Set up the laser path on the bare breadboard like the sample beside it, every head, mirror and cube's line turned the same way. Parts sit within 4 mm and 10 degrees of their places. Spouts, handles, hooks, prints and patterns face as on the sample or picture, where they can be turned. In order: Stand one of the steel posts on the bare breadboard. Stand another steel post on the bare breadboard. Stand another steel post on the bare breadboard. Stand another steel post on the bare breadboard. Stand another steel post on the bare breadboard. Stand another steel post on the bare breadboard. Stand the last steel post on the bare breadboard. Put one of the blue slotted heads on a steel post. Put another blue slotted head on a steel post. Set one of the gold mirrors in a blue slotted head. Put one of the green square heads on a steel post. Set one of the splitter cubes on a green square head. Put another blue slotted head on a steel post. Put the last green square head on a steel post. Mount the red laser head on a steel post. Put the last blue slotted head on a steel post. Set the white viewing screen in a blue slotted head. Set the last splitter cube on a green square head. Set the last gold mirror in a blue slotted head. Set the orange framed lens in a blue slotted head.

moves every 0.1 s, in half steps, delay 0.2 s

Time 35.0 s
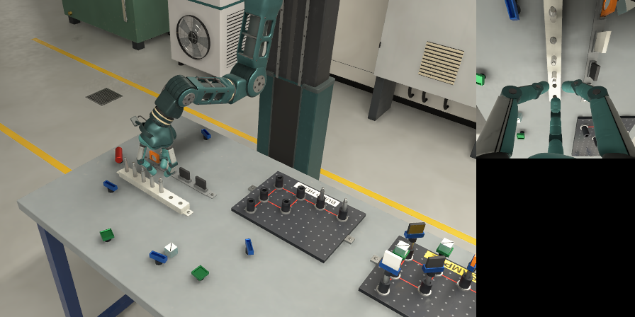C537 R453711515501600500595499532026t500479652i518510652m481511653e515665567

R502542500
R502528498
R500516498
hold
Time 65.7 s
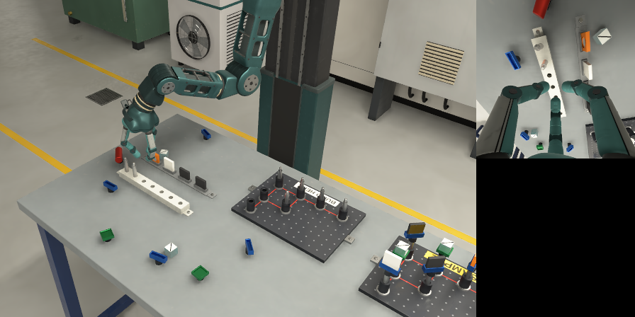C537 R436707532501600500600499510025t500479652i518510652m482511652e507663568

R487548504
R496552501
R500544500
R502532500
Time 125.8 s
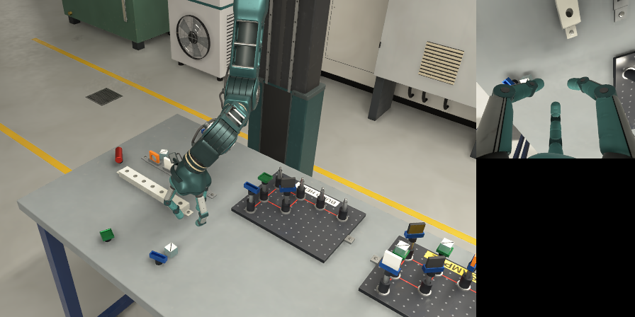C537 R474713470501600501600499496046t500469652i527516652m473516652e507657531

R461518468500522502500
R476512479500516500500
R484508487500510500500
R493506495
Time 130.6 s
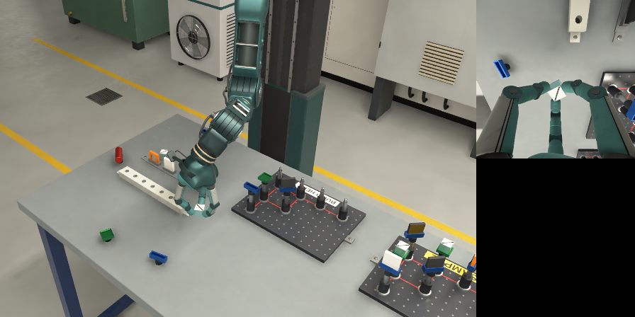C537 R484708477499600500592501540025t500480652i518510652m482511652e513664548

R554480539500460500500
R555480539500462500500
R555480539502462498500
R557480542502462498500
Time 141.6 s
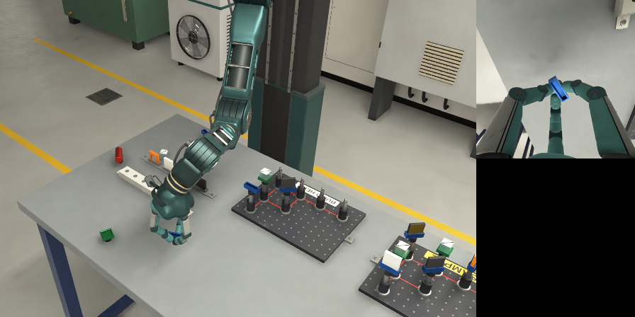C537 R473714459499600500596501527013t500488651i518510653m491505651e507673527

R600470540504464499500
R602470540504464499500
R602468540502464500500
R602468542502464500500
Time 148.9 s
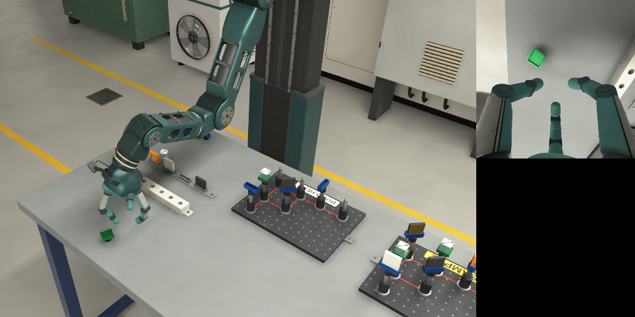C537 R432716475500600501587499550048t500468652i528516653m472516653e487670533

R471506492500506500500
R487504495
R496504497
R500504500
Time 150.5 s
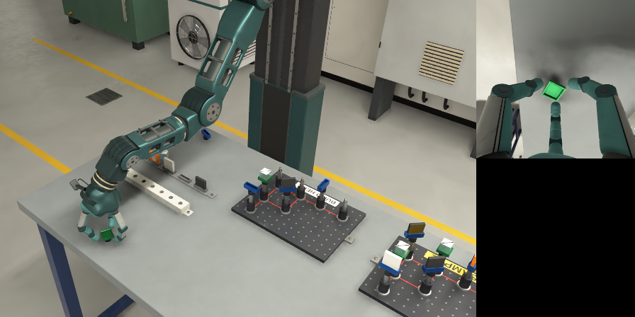C537 R422728473500600500589499545048t500468652i528516653m472516653e482667530

Rt500504500i495497500m505497500
Rt500504500
Rt500504500i495497500m505497500
Rt500504500i495497500m505497500
Rt500504500i495497500m505497500
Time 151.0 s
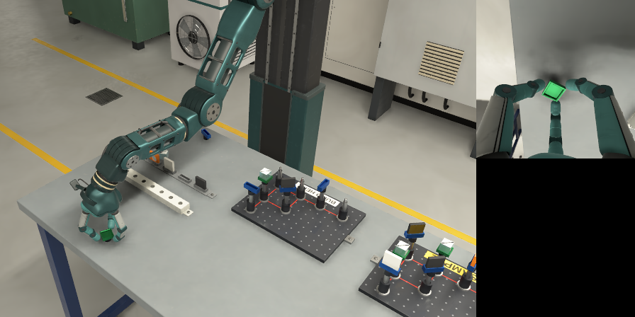C537 R422728473500600500589500545038t500472652i523513653m477513653e482667530

Rt500499500i499499499m501499499
Rt500503499i495497497m505497497
Rt500506497i490494495m509495495
Ri491495496m509495496
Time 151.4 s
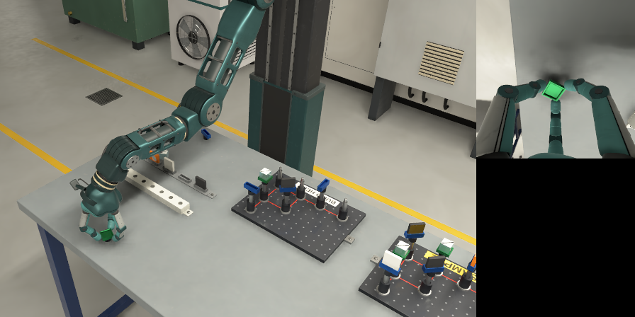C537 R422728473500600500589500545035t500473652i522513653m479512653e482667530

R500498500t500506498
R500490500t500504499
R500478500
R500462500
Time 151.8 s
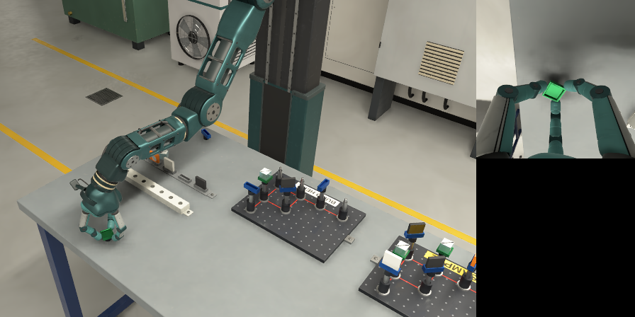C537 R422728473500600500589500545032t500476651i521512652m479512652e482667530

R500452500
R500456500
R500470500
R500484500500500500500
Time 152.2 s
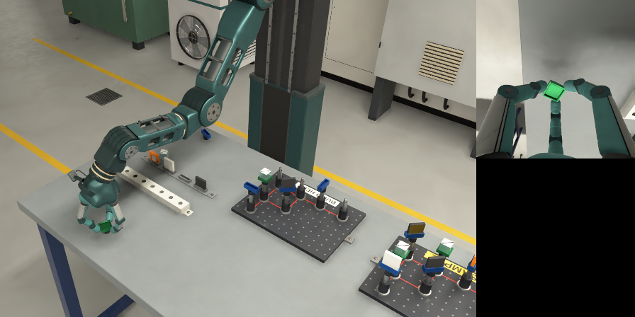C537 R422719473500600500589500545032t500475652i521512652m479512652e482667530

hold
hold
hold
B497500500
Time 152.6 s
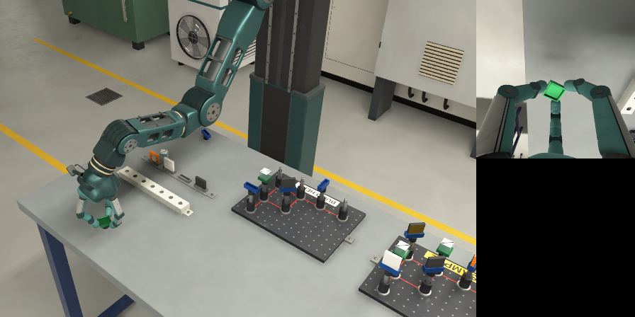C537 R422717473500600500589500545032t500475652i521512652m479512652e482667530

B487500500
B473500500
B459500500
B448500499
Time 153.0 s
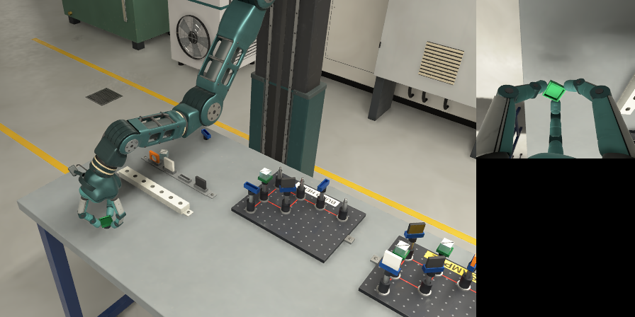C537 R425718476501600501589499545032t500475652i521512652m479512652e485666534

R507492507498500502500 B441500499
Ri491495497m509496497 B438500499
Rm509496497 B438500500
Rm509496497 B442500500
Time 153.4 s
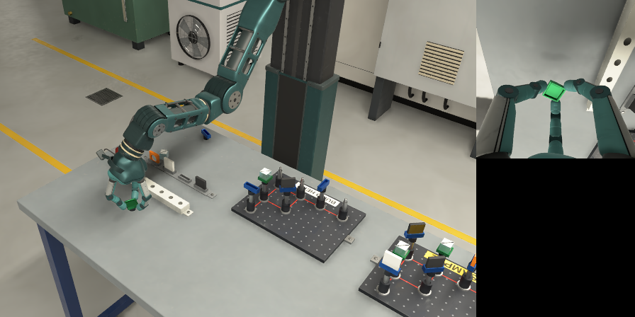C537 R441717495500600500589500545032t500475652i521512652m479512652e501667552

Ri490495496m509497497 B451500500
Ri490495496m509497497 B462500499
Ri490496496m509497497 B475500499
R495506495i490496496m509497497
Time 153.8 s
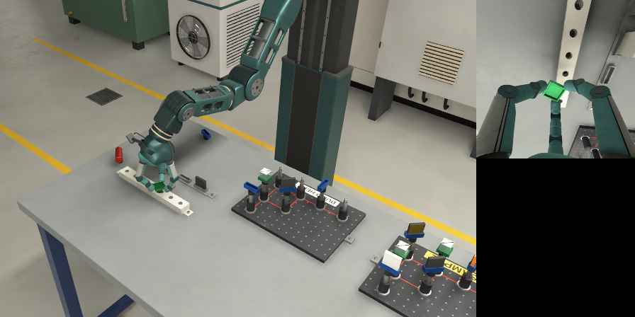C537 R456716512500600499589501545032t500475652i521512652m479512652e515667568

Ri490496496m510497497
Ri490496496m510497496
Ri490496496m510497496
Ri490496496m510497496
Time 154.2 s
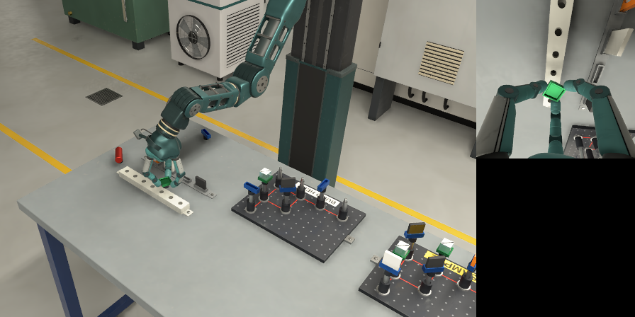C537 R456717513500600500589500545032t500475652i521512652m479512653e516667570

Ri490496497m509497497
Ri490496497m509497497
Ri490496497m509497497
Ri490496496m510497497
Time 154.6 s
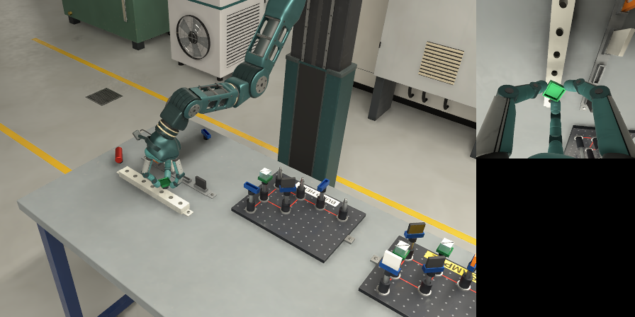C537 R457717513500600500589500545032t500475652i521512653m479512652e516667570

Ri490496496m510497497
Ri490496495m510497496
R510494502i490496496m510497496
R522490500500498500500i490497496m510497496
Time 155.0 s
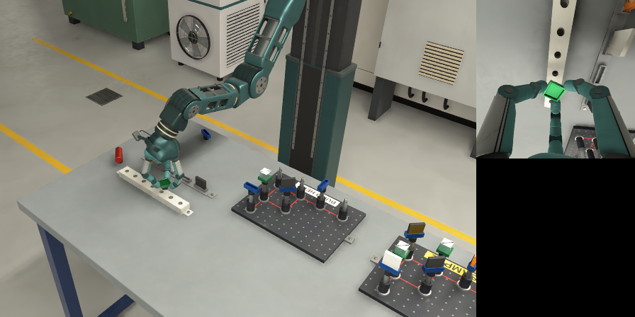C537 R456717513500600500589500545032t500475652i521512653m479512653e516667570

R541484498500494500500i490497496m510497496
R564478498500492500500i490497496m510497496
R586470498500490500500i490497496m510497496
R600464499500488500500i490497496m510497496
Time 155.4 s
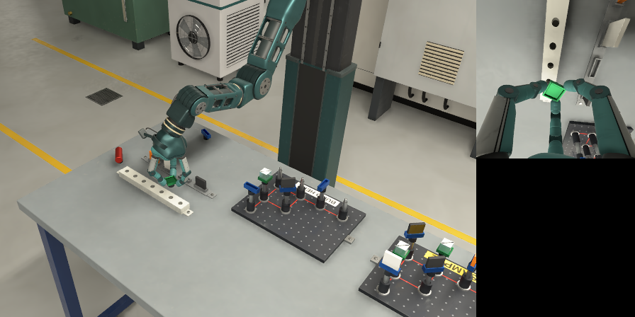C537 R464714513500600500588500548032t500475652i521512652m479512652e521670572

R606462498500486500500i490497496m510497496
R608462499502486498500t500503499i490497496m510497496
R608462499502488498500i490497496m510497496
R607462496500488498500i490497496m510498496
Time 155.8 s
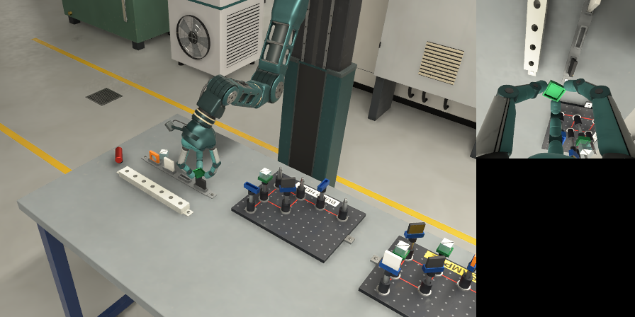C537 R486706513499600499583501556032t500475652i521512652m479512652e532675575

R609462497500488498500i490497496m510498496
R610464499500486498500i490497496m510498496
R610470499500486498500i490497497m510498497
R611482497502486498500i490497497m510498497
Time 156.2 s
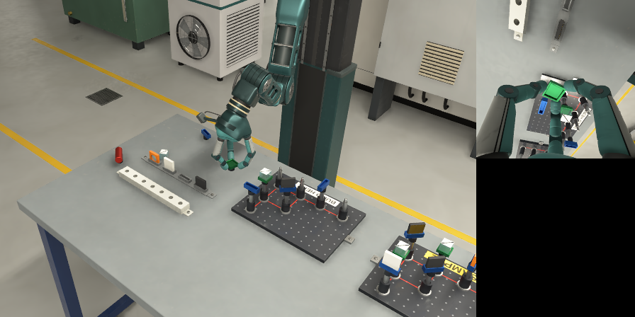C537 R509698513499600499577501563032t500475652i521512652m479512652e541677577

R613494498502488498500i490497497m510498497
R615502498500488498500i489496496m511497496
R610510499500488498500i489496496m511497496
R604520500500488500500i490497496m510497496
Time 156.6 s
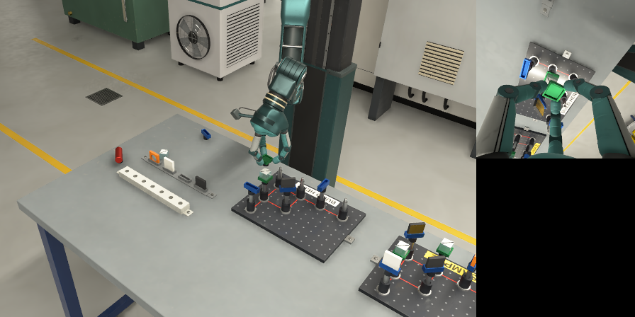C537 R533696513500600500571501570032t500475652i521512652m479512652e549678578

R587528501500488500500i490497496m510498496
R563536500500492498500i490497496m510498496
R537536499500496498500i490497496m510498496
R516530499i490497496m510498496
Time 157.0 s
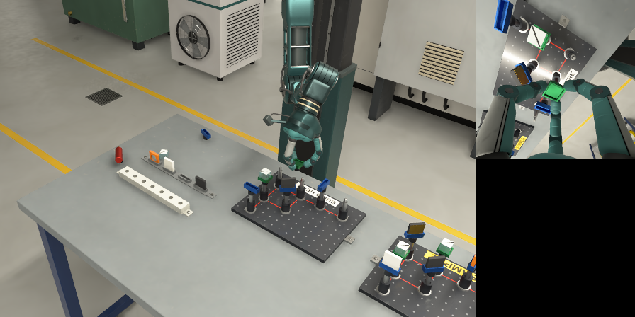C537 R551702513499600500565501576032t500475652i521512652m479512652e555680582

R506518499i490497496m510498497
Ri490497496m510498497
Ri490497496m510498497
Ri490497496m511498496
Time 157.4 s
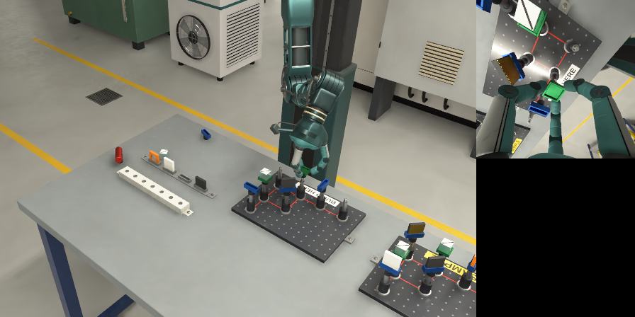C537 R554706513500600500565500576032t500475652i521512652m479512652e555680584

Ri490497496m511498496
R498502500t500502499i490497496m511498496
R498504500i490497496m510498496
R498506500i490497496m510498496
R500510500i490497496m510498496
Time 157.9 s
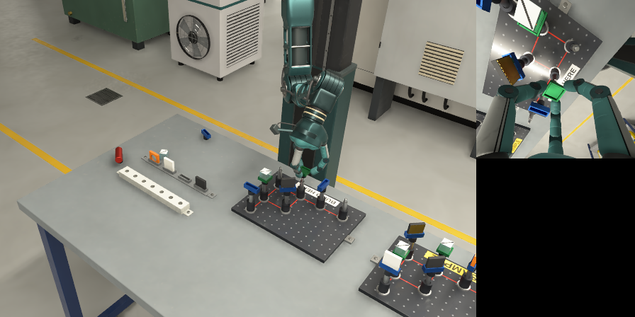C537 R553707513500600500565500576032t500475652i521512652m479512652e555680584

R500512500t500503499i490497497m510498497
R500512500i490497496m510498497
R500510500i490497496m510498497
R500512500i490497496m511498496
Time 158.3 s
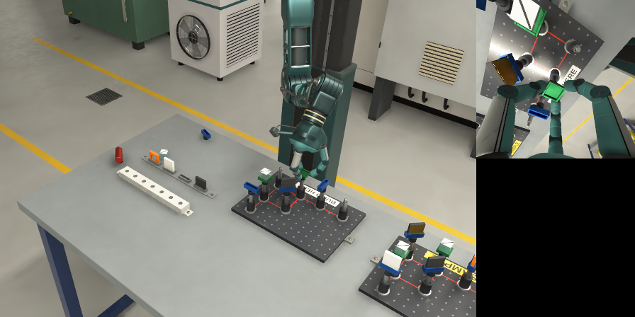C537 R553709513500600500565500576033t500475652i521512652m479512652e555680585

R500512500i490497496m510498496
R500508500i490497497m510498497
Ri490497497m510498497
Ri490497497m510498497
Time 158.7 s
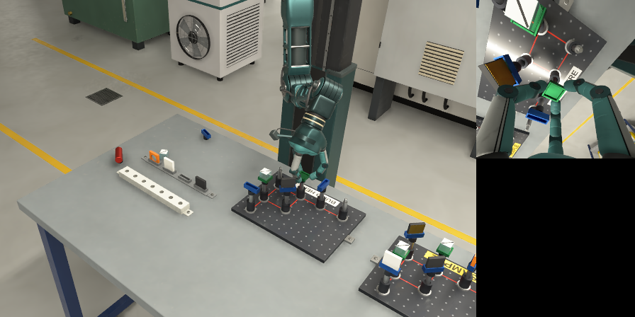C537 R553711513500600500565500576032t500475651i521512652m479512652e555681585

Ri490497497m510498497
Ri491498497m509498497
Rt500501500i496499499m504499499
R500500500t500499500i501500500m499500500
hold
R498498500t500498500i501501500m499501500
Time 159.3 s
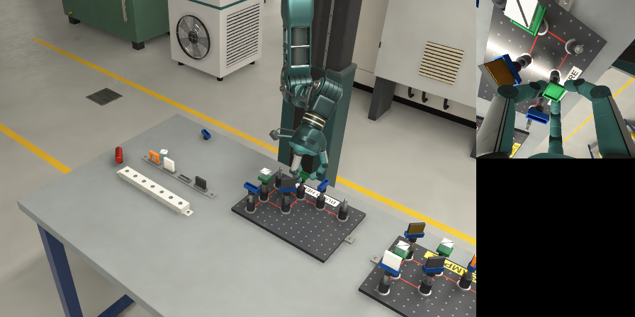C537 R554711513500600500565500576034t500475652i522513652m479512652e555681585

R498488500t500497500i502501500m498501500
R500472500t500496500i503502500m497502500
R498456500t500495500i505503500m494503500
R496442501500502500500t500496501
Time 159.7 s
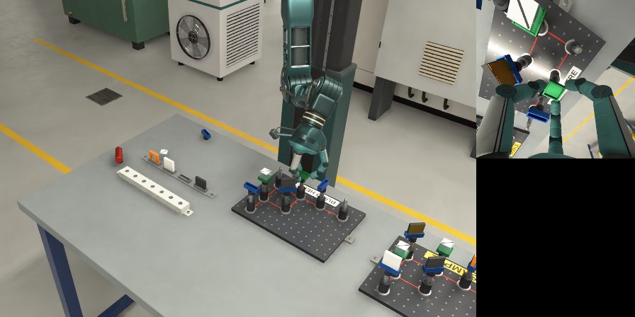C537 R553708513500600500565500576039t500471652i524514653m476514652e555680584

R478450508500504500500i503502500
R455468514500506500500
R428486525500510498500t500499500
R406496533500514500500
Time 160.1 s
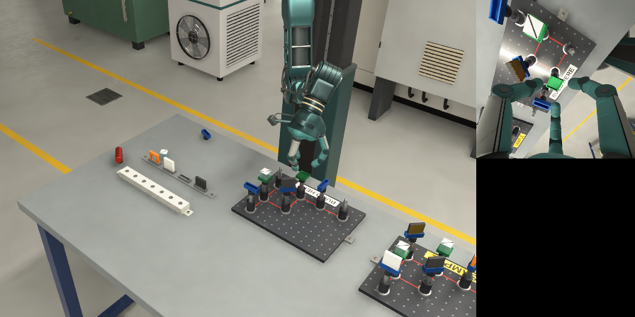C537 R549698514500600499567501574049t500467653i528516653m472516652e554679581

R393502534500514500500
R391504536502516500500
R393506536502516500500
R393508536500516502500
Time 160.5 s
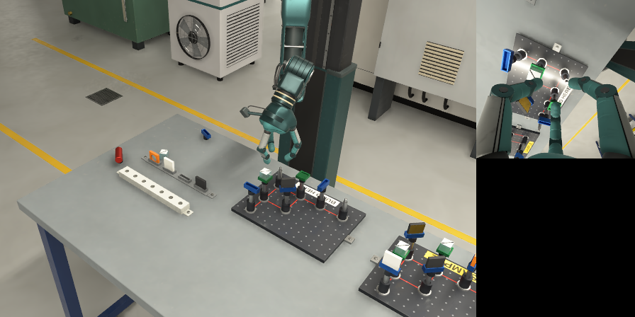C537 R528698521501600500574500567050t500467652i529517653m471516652e548681585

R393512536500516502500
R393516536500516502500
R393516536500514502500
R395516537500514502500
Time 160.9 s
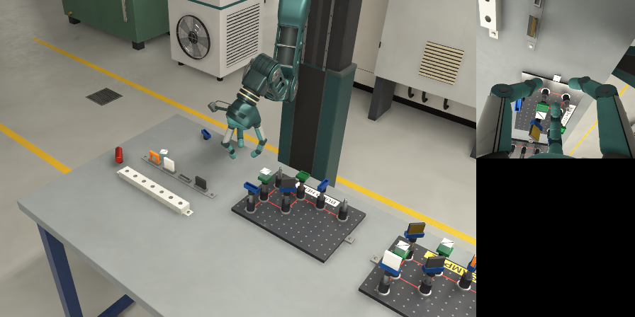C537 R505701528501600499582500558050t500467652i529517653m471516652e542681588

R395516537502516500500
R395518537502516500500
R393516536500516502500
R395516537500516502500
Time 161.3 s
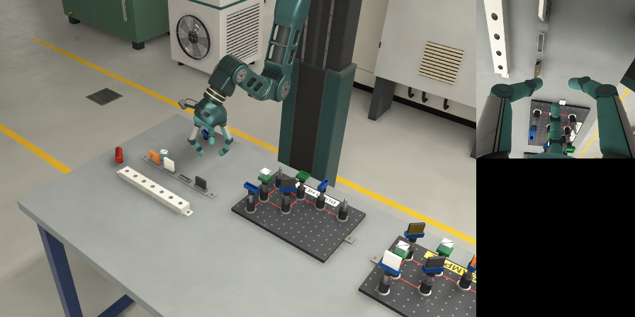C537 R483704536501600500588499548050t500467652i529517653m471516652e534680588

R395516537500516502500
R395518537500514502500
R393518538500516502500
R395516539500516502500
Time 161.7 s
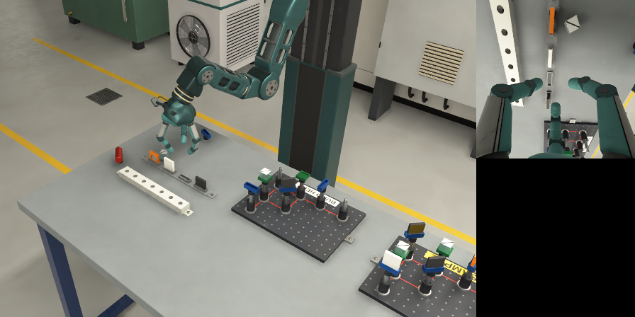C537 R460708544501600500592499538050t500467652i529517653m471516652e524677587

R395516537500516502500
R395516537502516502500
R399516537502516502500
R404516534500514502500
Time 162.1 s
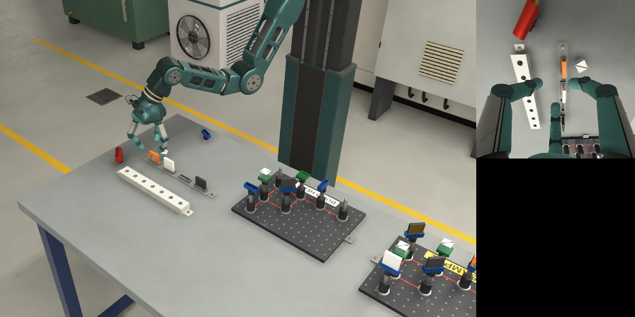C537 R438712551501600500596499527050t500467652i529517653m471516652e511670586

R417514529500512502500
R432510523500510502500
R454506516500508502500
R471504511
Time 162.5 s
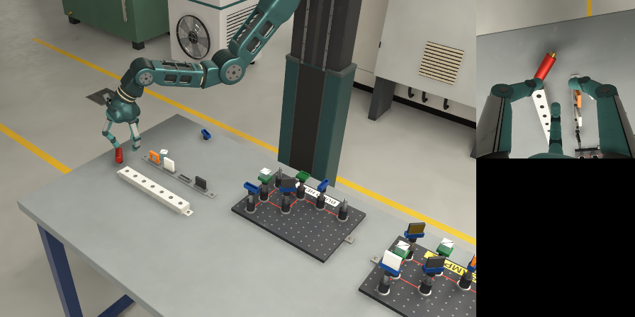C537 R420715558501600500598499518050t500467652i529517653m471516652e498662586

R485504503
R496506501
hold
hold
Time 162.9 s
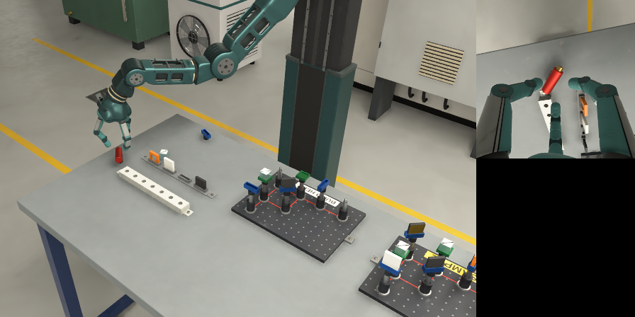C537 R416716559500600500599500516050t500467652i529517653m471516652e494659586

hold
R500510498
R502524498
R502534498500498500500
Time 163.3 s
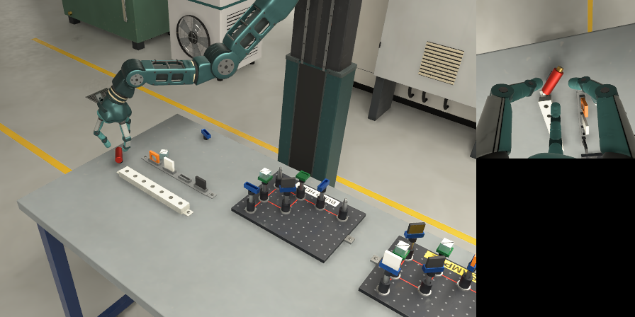C537 R416717559500600500599500516050t500467652i529517653m471516652e495659586

R500540500
R500534500
R500524500
hold
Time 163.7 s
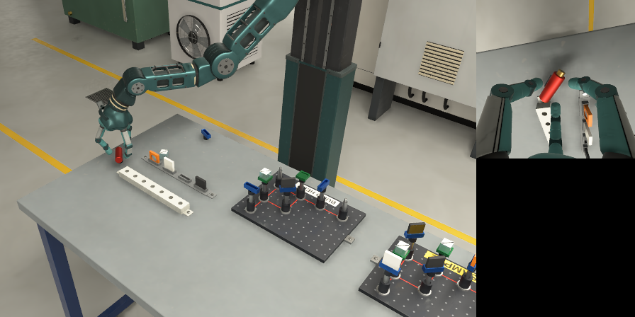C537 R416724559500600500598500517050t500467652i529517653m471516652e494659586

R500504500
hold
hold
Rt500503500i497498500m502499500
Rt500505500i495497500m504498500
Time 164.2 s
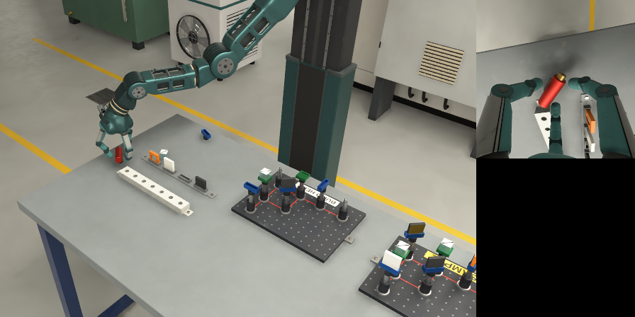C537 R416726559500600500598500517050t500467652i529517653m471516652e494658586

hold
Rt500505500i495497500m504498500
Rt500505500i495497500m504498500
Rt500505500i495497500m504498500
Rt500505500i495497500m504498500
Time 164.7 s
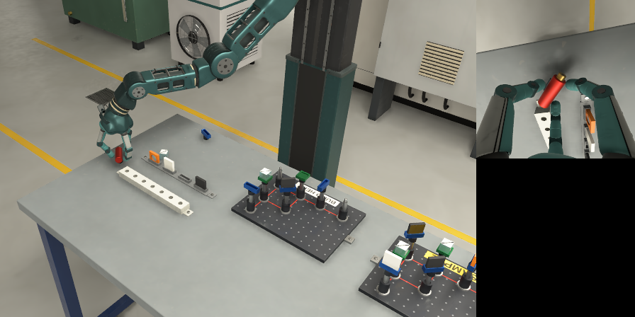C537 R416726559500600500598500517038t500473652i523513653m476514652e494658586

Rt500499500i499500500m504497500
Rt500499500m505497500
Rm505497499
Rm505497499
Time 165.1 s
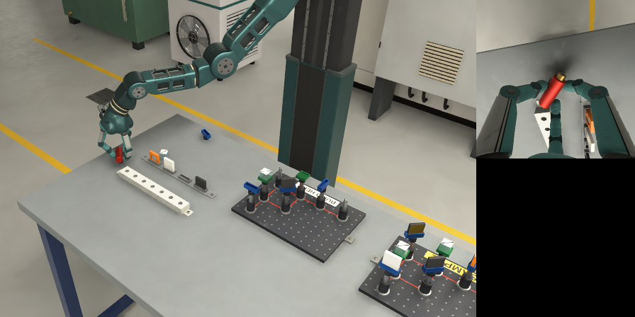C537 R416726559500600500598500517032t500474653i520512653m479512653e494658586

Rt500502499i499499499m501499499
Rt500505498i494497498m504497498
Rt500508497i491495496m507496497
R500496500
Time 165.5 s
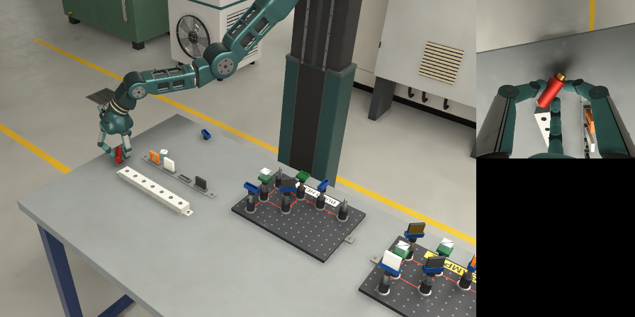C537 R416726559500600500598500517030t500474653i520511653m482510652e494659586

R500484500i495497498
R500468498i495497498m506497497
R505452497
R513442494500498500500
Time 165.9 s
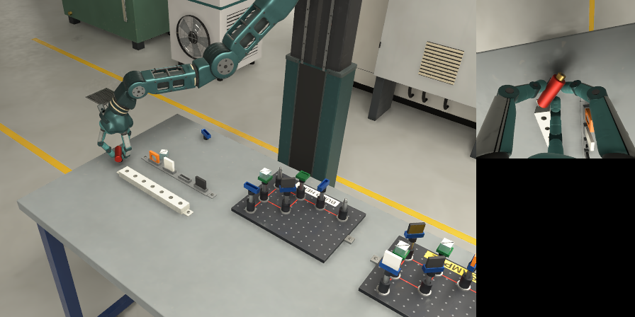C537 R416724559500600500598500517025t500474653i516509651m484509652e495659586

R538450485500496500500
R565464472500492500500
R587474462500490500500
R596478458500488500500
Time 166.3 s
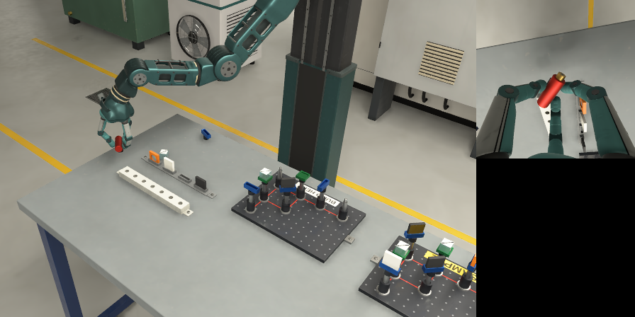C537 R421714557500600499598500519024t500474653i516509651m485509651e501664586

R602480457500488500500
R603478455500486500500
R603478455500486500500
R603478455498488500500
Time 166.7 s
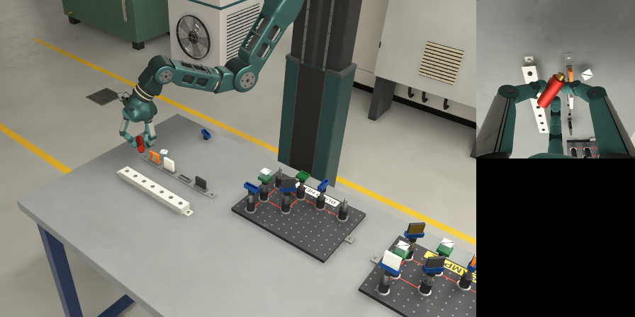C537 R442709548499600499596502528024t500474653i516509651m485509651e515673585

R603480455498488500500
R601480454500488498500
R601478454500488498500
R603478455498488500500
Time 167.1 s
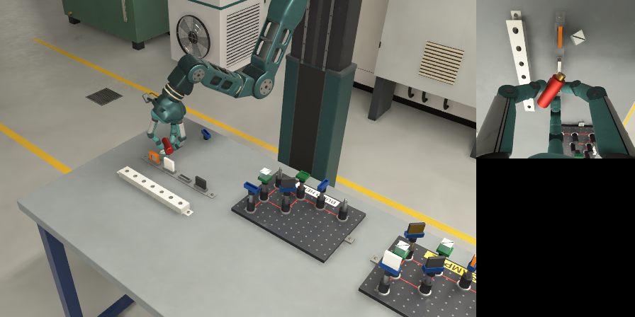C537 R463704539498600498593503537024t500474653i516509651m485509651e526677585

R602480457498486500500
R602478457500486500500
R602478457500488500500
R602478457500488500500
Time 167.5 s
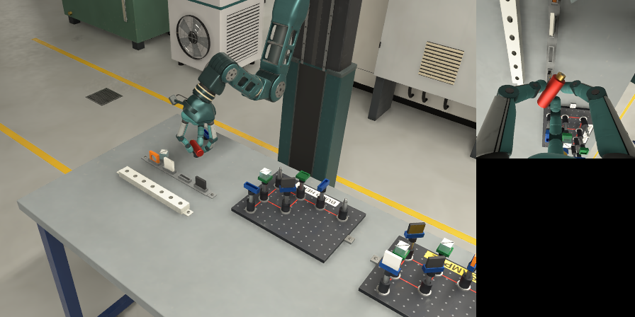C537 R485700530498600497589503545024t500474653i516509651m485509651e535679584

R602480457500488500500
R602478457498488500500
R602480457498488498500i496497498m504497498
R603480455498486500500
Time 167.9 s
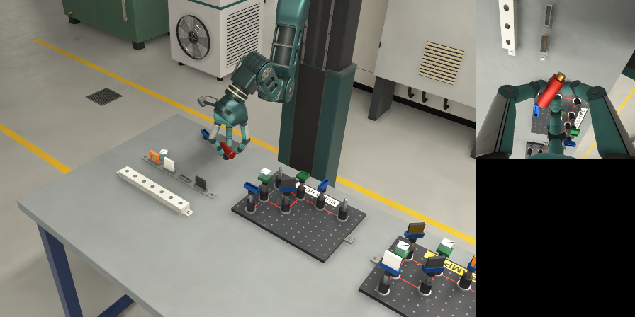C537 R506695521497600497585504553024t500474653i516509651m485509651e542679581

R604484457500486500500
R604484457500488500500
R604488457500488500500
R604494457500488500500
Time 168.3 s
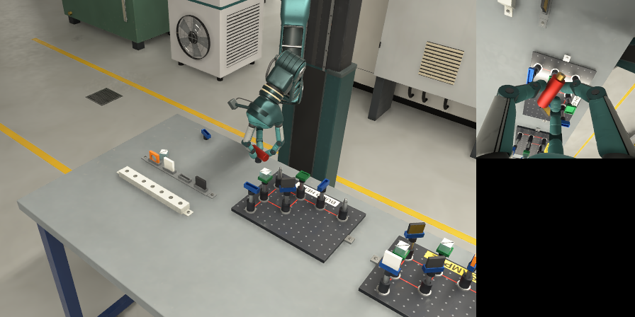C537 R528691512496600496579505560024t500474653i516509651m485509651e549677574

R604498457500488500500
R604504457498488500500
R602516459498488500500
R597528460500488500500
